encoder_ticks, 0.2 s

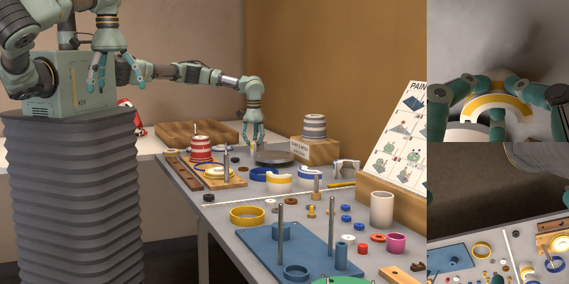R joints 118 41 -78 121 -102 130 129, 342 -170 370, 0 0 -100, 0 100 0, 142, tips 0 -82 147, 71 41 147, -71 41 147. L joints 74 76 -87 67 -116 93 64, 419 639 55, 0 0 -100, -19 98 0, 19, tips 0 17 146, 15 -8 146, -16 -10 147. Torso joints 379. Base. Camera 1159 -1138 473, -46 86 -21, 89 46 -2
3389,2520,1163,3430,882,3529,3520,142,0,-82,147,71,41,147,-71,41,147,2894,2915,1061,2811,723,3102,2774,19,0,17,146,15,-8,146,-16,-10,147,379,0,0,2048

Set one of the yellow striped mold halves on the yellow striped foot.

3389,2520,1163,3430,882,3529,3520,142,0,-82,147,71,41,147,-71,41,147,2921,2922,1062,2827,702,3139,2762,4,0,10,143,6,-4,142,-5,-3,141,379,0,0,2048
